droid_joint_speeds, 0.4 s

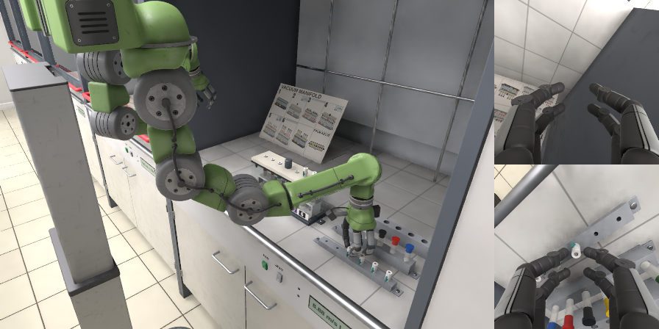R joints 23 4 40 60 136 125 54, 518 -382 47, 6 -3 -100, 51 86 0, 21, tips 18 -19 146, 18 18 147, -18 18 147, -18 -18 147. L joints 30 -4 64 76 122 145 32, 510 444 270, 37 21 -91, -50 87 0, 36, tips 19 26 147, 18 -26 147, -18 -26 147, -18 26 147. Torso joints 837. Base. Camera -160 -802 695, 52 72 -46, 81 -59 -1

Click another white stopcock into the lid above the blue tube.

[0.00, 0.00, 0.00, 0.00, 0.00, 0.00, 0.00, 0.91, 0.000, 0.010, 0.000, 0.000, -0.012, 0.000, 0.000, -0.012, 0.000, 0.000, 0.011, 0.000, 0.00, 0.00, 0.00, 0.00, 0.00, 0.00, 0.00, 0.71, 0.000, 0.000, 0.000, 0.000, 0.000, 0.000, 0.000, 0.000, 0.000, 0.000, 0.000, 0.000, 0.000, 0.000, 0.000, 0.000]
